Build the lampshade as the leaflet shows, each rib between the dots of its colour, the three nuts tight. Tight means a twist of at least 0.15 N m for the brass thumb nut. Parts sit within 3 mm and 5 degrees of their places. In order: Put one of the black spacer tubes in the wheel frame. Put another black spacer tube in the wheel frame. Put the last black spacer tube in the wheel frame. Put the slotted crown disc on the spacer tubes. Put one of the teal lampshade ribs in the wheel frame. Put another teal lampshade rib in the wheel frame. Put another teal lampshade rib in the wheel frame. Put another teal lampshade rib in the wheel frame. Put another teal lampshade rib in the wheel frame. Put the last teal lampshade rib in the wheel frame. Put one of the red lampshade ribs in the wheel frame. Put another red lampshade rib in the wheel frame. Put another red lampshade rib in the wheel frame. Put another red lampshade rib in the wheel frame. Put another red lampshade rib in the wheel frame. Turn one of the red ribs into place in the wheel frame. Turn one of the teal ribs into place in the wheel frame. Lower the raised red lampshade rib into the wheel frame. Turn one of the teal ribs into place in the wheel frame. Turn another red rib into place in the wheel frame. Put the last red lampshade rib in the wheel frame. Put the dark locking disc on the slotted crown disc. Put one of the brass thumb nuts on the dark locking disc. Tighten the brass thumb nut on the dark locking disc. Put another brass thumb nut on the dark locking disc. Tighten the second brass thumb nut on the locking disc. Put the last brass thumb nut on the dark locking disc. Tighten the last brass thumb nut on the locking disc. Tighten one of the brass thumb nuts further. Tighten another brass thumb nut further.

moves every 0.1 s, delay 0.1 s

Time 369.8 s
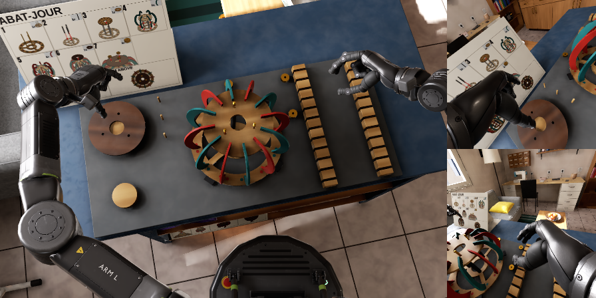C575 R569731354431571490476490597036t514521624i524572626m506572625r490540566l478539560e661695277 L429753354525597492468500405055t515501625i515406626m506457575r490460566l478461559e425692263

L501511499t500491489i500505494
L501511499t500497494i500503494
L502510499t500498495i500502496
L502511499t500496499i500504499m500500499
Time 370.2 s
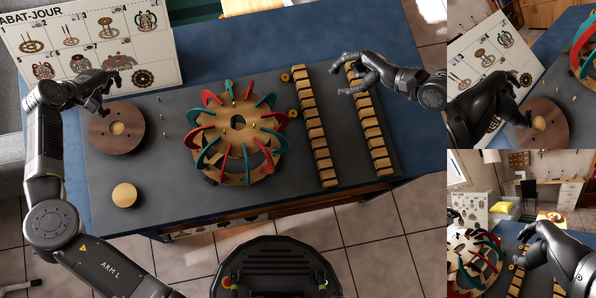C575 R569731354431571490476490597036t514521624i524572626m506572625r490540566l478539560e661695277 L429758354525596492468500405040t515491616i515416617m506457575r490460566l478461559e426694264

L501511499t500499498i500500499
L501511499t500500499
L501510500
L501511499m500500501
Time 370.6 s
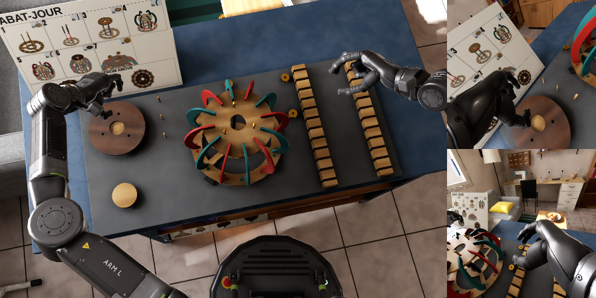C575 R569731354431571490476490597036t514521624i524572626m506572625r490540566l478539560e661695277 L429763354525597492468500405037t515489614i515417615m506457574r490460566l478461559e427696264

L501511499
L501511499
L501510499
L501510499
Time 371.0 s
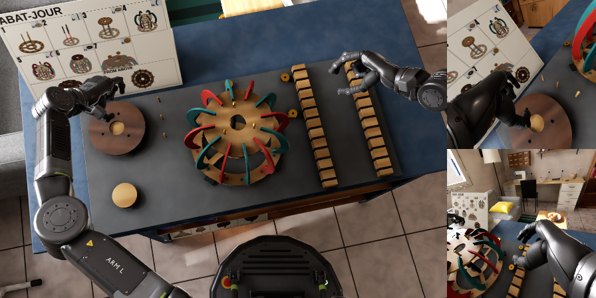C575 R569731354431571490476490597036t514521624i524572626m506572625r490540566l478539560e661695277 L429769354525597492468500405038t515489614i515417615m506457575r490460566l478461559e428700266

L501511499
L501511499
L501511499
L501510499
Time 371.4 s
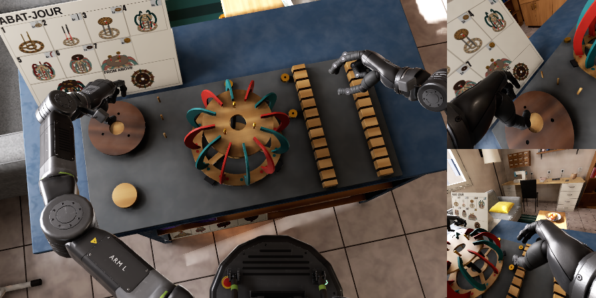C575 R569731354431571490476490597036t514521624i524572626m506572625r490540566l478539560e661695277 L429774355525596492468500405038t515489614i515417615m506457575r490460566l478461559e429703267

L501506499
hold
hold
hold
